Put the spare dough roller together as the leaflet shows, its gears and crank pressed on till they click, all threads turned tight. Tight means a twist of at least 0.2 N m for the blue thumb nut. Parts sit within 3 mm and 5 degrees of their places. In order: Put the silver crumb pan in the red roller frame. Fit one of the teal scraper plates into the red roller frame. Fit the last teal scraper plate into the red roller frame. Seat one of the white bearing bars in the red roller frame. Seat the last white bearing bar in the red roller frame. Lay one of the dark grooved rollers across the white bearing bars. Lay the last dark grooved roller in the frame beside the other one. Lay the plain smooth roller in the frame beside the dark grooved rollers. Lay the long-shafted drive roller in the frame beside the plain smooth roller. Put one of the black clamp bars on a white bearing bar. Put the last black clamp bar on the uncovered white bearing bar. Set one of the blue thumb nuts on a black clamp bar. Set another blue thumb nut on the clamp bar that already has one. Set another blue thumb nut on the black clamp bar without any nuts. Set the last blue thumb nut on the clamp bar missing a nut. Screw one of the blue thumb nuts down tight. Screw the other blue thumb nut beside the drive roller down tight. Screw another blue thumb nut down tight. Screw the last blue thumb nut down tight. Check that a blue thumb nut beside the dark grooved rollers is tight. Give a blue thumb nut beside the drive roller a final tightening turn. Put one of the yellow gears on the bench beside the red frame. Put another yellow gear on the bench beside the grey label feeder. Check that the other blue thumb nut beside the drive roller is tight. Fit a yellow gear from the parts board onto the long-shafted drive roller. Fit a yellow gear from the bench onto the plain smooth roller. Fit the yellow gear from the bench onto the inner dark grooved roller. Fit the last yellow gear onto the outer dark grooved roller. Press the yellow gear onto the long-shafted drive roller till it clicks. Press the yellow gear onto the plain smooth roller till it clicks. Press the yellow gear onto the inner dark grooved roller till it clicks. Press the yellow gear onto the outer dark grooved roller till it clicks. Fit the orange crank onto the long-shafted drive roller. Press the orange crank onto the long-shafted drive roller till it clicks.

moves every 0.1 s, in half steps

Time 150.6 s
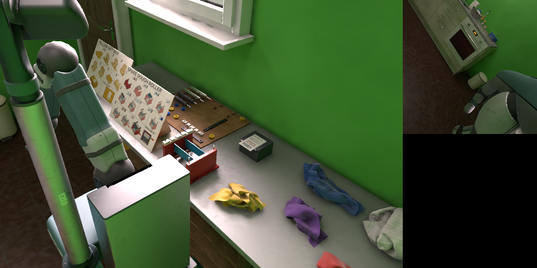C536 R340708508496598518418487555014t516526624i516567625m506544574e406588451

E381500
E414500
hold
hold
hold
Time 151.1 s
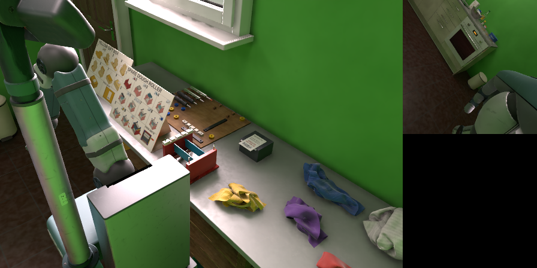C536 R340708508496598518418487555014t516526624i516567625m506544574e406588451

hold
hold
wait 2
R500470500t500499500i500501500
R501436502498502501500
R506402511496508501500
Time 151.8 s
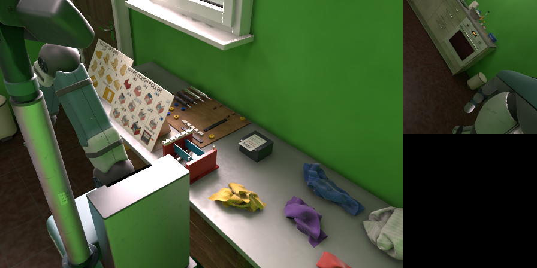C536 R339704508496598518418487555015t516526624i516568625m506544574e410586448

R511386524494512502500
R517386547493518505500
R528400571491526505500
R543426593489532506500
R556452609489536506500
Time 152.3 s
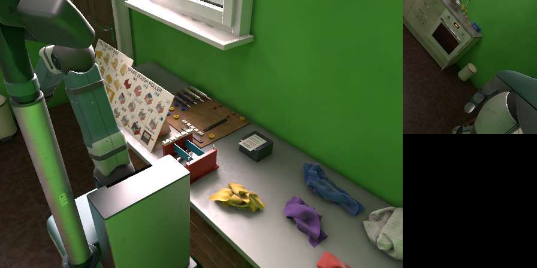C536 R344678518494599512428487568016t515525624i516568625m506544574e421581442

R567476616491538505500
R573492616491538505500
R580498613492538507500
R588502610494536507500
R595502606494536507500
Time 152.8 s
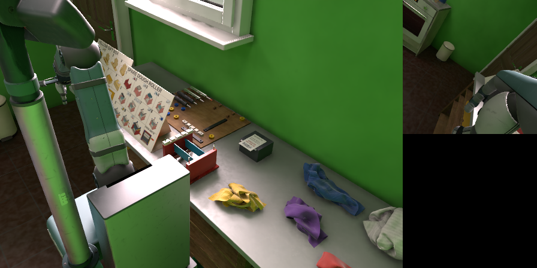C536 R363673549491599505458492590016t515525624i516568625m506544574e422584453

R600502602494536507500
R604502596495536508500
R606504591496534508500
R611504585496534508500
R615502581496534508500
